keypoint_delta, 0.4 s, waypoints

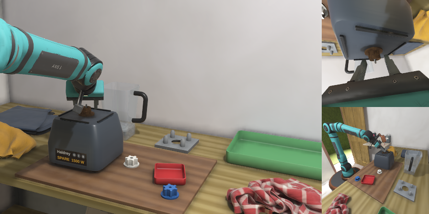R -234 336 1158, -12 70 71, -99 0 -17, 50. Camera 539, 1 28 96, 100 -3 0

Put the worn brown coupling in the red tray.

R501500500471501495527501505
